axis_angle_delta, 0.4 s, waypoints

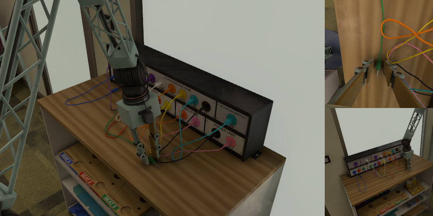R 117 -562 32, -14 -9 -99, -10 -99 10, 34. Base. Camera -547 -4 817, 61 -57 -56, -69 -73 0

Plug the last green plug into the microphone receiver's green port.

position: 0.0 0.0 -0.5; rotation: -0.89 -0.17 0.41 0.1
base: 0.0 0.0 0.0
